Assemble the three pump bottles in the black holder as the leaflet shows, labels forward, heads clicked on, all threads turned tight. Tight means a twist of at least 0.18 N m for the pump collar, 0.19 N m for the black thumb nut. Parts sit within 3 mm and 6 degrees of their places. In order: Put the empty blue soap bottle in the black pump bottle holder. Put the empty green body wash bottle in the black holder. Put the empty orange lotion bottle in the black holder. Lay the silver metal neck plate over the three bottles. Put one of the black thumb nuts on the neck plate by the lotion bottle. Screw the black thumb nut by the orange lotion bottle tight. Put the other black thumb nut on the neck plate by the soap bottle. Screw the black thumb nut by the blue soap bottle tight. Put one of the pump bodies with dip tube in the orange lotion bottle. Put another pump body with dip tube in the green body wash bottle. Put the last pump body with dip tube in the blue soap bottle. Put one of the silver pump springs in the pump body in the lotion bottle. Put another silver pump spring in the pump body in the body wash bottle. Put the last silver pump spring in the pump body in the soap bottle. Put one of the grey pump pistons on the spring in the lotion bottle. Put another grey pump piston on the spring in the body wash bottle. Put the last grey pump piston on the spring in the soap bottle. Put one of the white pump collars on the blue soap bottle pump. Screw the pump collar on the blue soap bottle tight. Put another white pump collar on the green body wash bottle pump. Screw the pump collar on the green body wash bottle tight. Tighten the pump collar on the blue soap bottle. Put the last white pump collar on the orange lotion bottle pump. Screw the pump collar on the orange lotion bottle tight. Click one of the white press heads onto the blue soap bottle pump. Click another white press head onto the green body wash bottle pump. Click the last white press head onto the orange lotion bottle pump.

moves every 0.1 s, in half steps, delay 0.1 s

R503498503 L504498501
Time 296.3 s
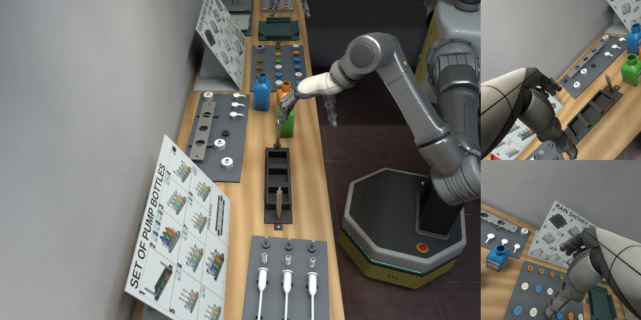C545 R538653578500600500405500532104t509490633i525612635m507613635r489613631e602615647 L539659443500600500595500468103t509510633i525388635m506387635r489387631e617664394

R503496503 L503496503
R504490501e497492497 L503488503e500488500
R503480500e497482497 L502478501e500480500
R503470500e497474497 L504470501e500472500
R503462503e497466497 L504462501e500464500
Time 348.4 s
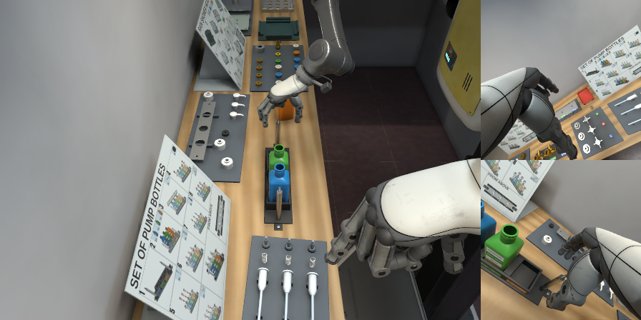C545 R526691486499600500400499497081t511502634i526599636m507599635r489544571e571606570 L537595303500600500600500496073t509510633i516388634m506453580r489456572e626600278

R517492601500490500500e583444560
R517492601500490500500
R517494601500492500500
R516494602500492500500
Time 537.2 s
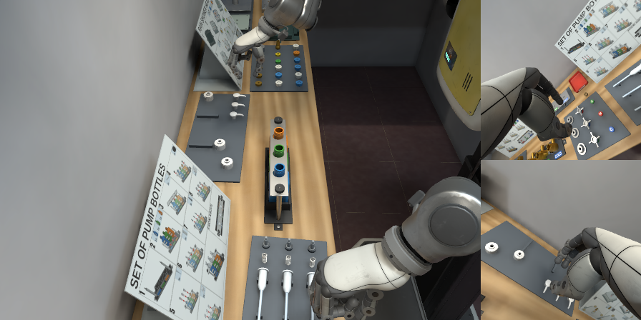C545 R500671515500600500400500504033t515526634i526575635m507575635r489544571e576577574 L533654315499597476600499493022t514476634i517423636m506453580r489456572e634626284

L500590547487502502500t500500501i500501500m500500501r501500500
L501590551487502502500t500498500i500499500m500500501r500500501
L503588555487502502500t500490499i500505499m500500499r500500499
L503584558487504502500t500499500i499497501m501500500r500500501
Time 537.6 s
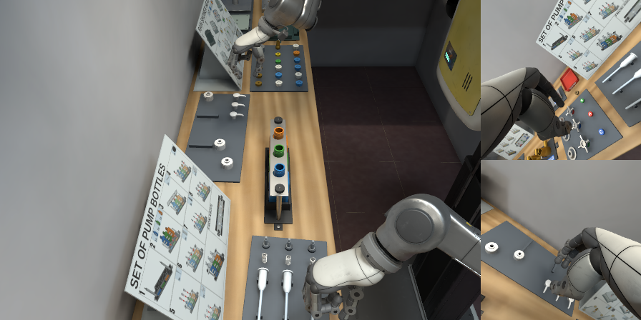C545 R500671515500600500400500504033t515526634i526575635m507575635r489544571e576577574 L532672323498594467600500492019t514475634i517428635m506453580r489456571e631637288

L505580562487502502500i499496501m500500501
L507578566487502502500m500500501r500500501
L507574569486502501500
L508572575486502501500
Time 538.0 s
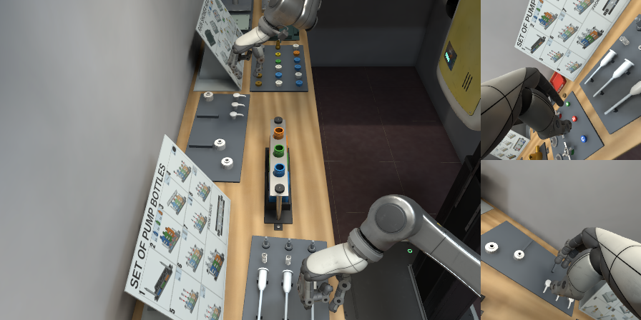C545 R500671515500600500400500504033t515526634i526575635m507575635r489544571e576577574 L533690336496591458600500490018t515474634i516425635m507453580r489456572e628654299

L509568579487502502500
L511564580489502501500
L512560581489502501500
L512552578489502501500
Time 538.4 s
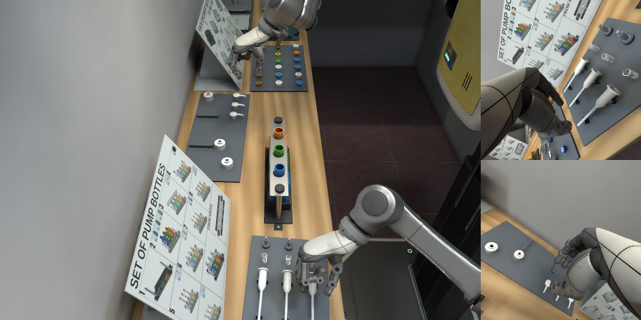C545 R500671515500600500400500504033t515526634i526575635m507575635r489544571e576577574 L535706355494585448599500489019t514474634i516425635m507453580r489456571e623672318

L511538562492502501500e483532548
L508524541494502500500
L503512518
R503498497 L502504504
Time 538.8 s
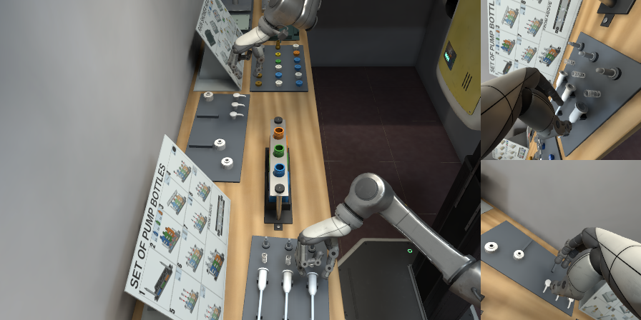C545 R500671516500600500400500504033t515526634i526575635m507575635r489544571e576577574 L536713367493582443599500488019t514474634i516425635m507453580r489456571e621677325

hold
hold
hold
hold
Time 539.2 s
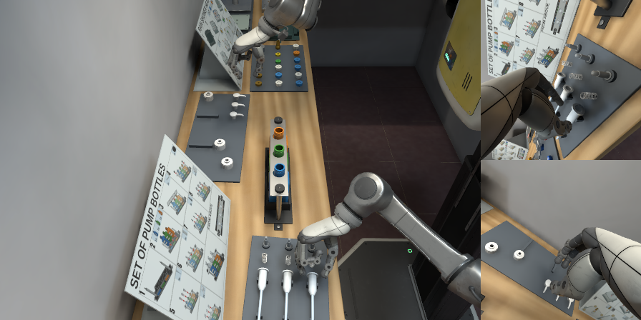C545 R500671515500600500400500504033t515526634i526575635m507575635r489544571e576577574 L536714367493582443599500488019t514474634i516425635m507453580r489456571e621677326

L503498497
hold
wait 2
L503506500499500502500
L502516501
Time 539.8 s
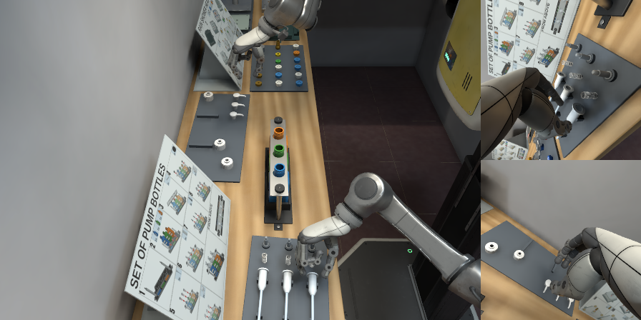C545 R500671515500600500400500504033t515526634i526575635m507575635r489544571e576577574 L536714367493582443599500488019t514474634i516425635m507453580r489456571e621677326

L502524501500502500500
L500526500
L501524498
L501520498
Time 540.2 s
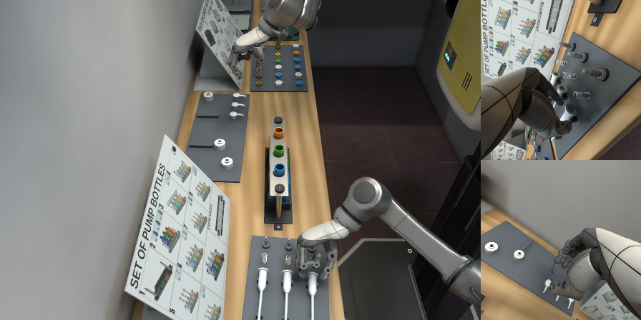C545 R500671515500600500400500504033t515526634i526575635m507575635r489544571e576577574 L536719367492581443599500487019t514474634i516425635m507453580r489456571e622678327

L501510498
hold
hold
Lt501496500i500504500
Lt501494500i500505500
